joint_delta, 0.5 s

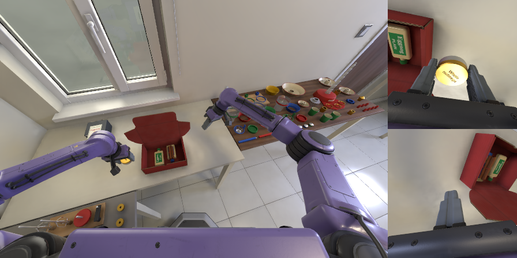R joints 76 29 100 72 -52 -89 25, 580 -61 169, -9 46 -89, -62 67 41, 0. L joints 79 86 83 129 -86 -85 84, 405 335 128, 17 4 -98, -22 97 0, 53. Torso joints 813. Base. Head 0 52. Camera 126 0 723, 62 0 -78, 0 -100 0

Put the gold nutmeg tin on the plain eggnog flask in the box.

R501500500501501499501500 L469235520405486439694490 T499 B500500500 E500500
